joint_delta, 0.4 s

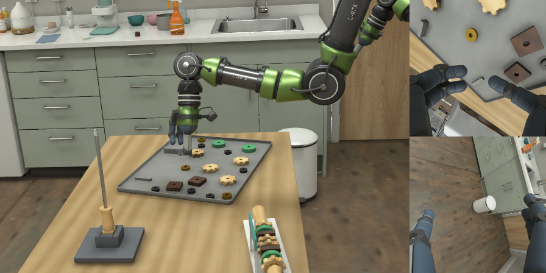R joints 6 -15 135 19 -97 30, 496 -230 240, 83 -12 -54, 38 -58 72, 126, tips 0 -75 146, 12 74 147, -12 74 147. L joints 36 12 90 -21 -102 -60, 488 519 90, 42 2 -91, -83 40 -38, 27, tips 0 23 129, 12 -22 131, -12 -22 131. Torso joints 753. Base. Camera -695 1393 675, 72 -59 -35, -65 -76 -6

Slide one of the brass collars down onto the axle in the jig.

R500500500500500500500t500500500i500500500m500500500 L427574391380444405501t500500500i500500500m500500500 B500500500
